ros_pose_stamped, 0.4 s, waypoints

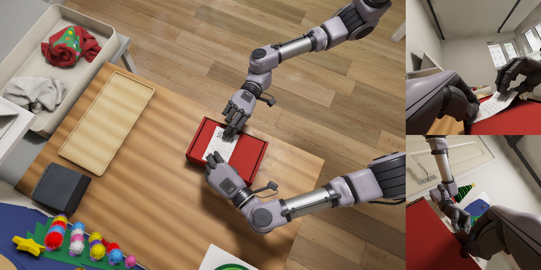R 504 -83 93, 77 45 -46, 24 45 86, 2, tips 15 36 124, 21 54 124, 5 53 125, -12 43 56, -28 40 51. L 566 -30 85, 4 -77 -63, -49 54 -69, 0, tips 15 -44 123, 21 -51 126, 5 -49 124, -12 -41 60, -27 -39 54. Base. Camera 652 173 890, -8 -33 -94, -94 34 -3
right_pose: {position: {x: 0.5040, y: -0.0833, z: 0.0933}, orientation: {x: 0.320, y: 0.791, z: 0.412, w: 0.318}}
right_gripper: {position: 0.0024}
right_thumb: {thumb_x: 0.0150, thumb_y: 0.0363, thumb_z: 0.1241}
right_index: {index_x: 0.0211, index_y: 0.0544, index_z: 0.1243}
right_middle: {middle_x: 0.0050, middle_y: 0.0530, middle_z: 0.1248}
right_ring: {ring_x: -0.0118, ring_y: 0.0429, ring_z: 0.0559}
right_little: {little_x: -0.0277, little_y: 0.0399, little_z: 0.0512}
left_pose: {position: {x: 0.5658, y: -0.0305, z: 0.0853}, orientation: {x: 0.235, y: -0.872, z: 0.420, w: 0.090}}
left_gripper: {position: 0.0000}
left_thumb: {thumb_x: 0.0145, thumb_y: -0.0436, thumb_z: 0.1231}
left_index: {index_x: 0.0207, index_y: -0.0507, index_z: 0.1258}
left_middle: {middle_x: 0.0050, middle_y: -0.0492, middle_z: 0.1243}
left_ring: {ring_x: -0.0115, ring_y: -0.0410, ring_z: 0.0600}
left_little: {little_x: -0.0274, little_y: -0.0390, little_z: 0.0542}
base: {forward: 0.0000, left: 0.0000, turn_left: 0.000}

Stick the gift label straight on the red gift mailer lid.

right_pose: {position: {x: 0.5030, y: -0.0837, z: 0.0939}, orientation: {x: 0.320, y: 0.791, z: 0.412, w: 0.318}}
right_gripper: {position: 0.0329}
right_thumb: {thumb_x: 0.0145, thumb_y: 0.0184, thumb_z: 0.1229}
right_index: {index_x: 0.0221, index_y: 0.0664, index_z: 0.1253}
right_middle: {middle_x: 0.0050, middle_y: 0.0670, middle_z: 0.1258}
right_ring: {ring_x: -0.0117, ring_y: 0.0404, ring_z: 0.0647}
right_little: {little_x: -0.0266, little_y: 0.0376, little_z: 0.0579}
left_pose: {position: {x: 0.5629, y: -0.0302, z: 0.0751}, orientation: {x: 0.238, y: -0.874, z: 0.413, w: 0.091}}
left_thumb: {thumb_x: 0.0174, thumb_y: -0.0639, thumb_z: 0.1141}
left_index: {index_x: 0.0197, index_y: -0.0358, index_z: 0.1198}
left_middle: {middle_x: 0.0050, middle_y: -0.0382, middle_z: 0.1193}
left_ring: {ring_x: -0.0115, ring_y: -0.0420, ring_z: 0.0591}
left_little: {little_x: -0.0274, little_y: -0.0390, little_z: 0.0539}
base: {forward: -0.0001, left: 0.0005, turn_left: -0.001}
